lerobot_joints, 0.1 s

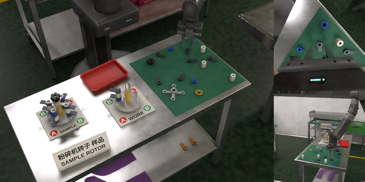R joints -33 52 94 0 34 79, 485 203 748, 0 0 -100, 71 70 0, 37. Torso joints 413. Base. Camera 1450 -664 1802, -59 35 -73, 54 84 -3
{"j1.pos": -33.3, "j2.pos": 51.7, "j3.pos": 94.3, "j4.pos": 0.4, "j5.pos": 34.1, "j6.pos": 78.6, "grip.pos": 34, "t1.pos": 412.6, "forward.pos": 0.0, "left.pos": 0.0, "turn_left.pos": 0.0}

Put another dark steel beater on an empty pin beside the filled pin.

{"j1.pos": -33.4, "j2.pos": 53.4, "j3.pos": 94.1, "j4.pos": 0.4, "j5.pos": 32.5, "j6.pos": 78.6, "grip.pos": 34, "t1.pos": 412.7, "forward.pos": 0.0, "left.pos": 0.0, "turn_left.pos": 0.0}
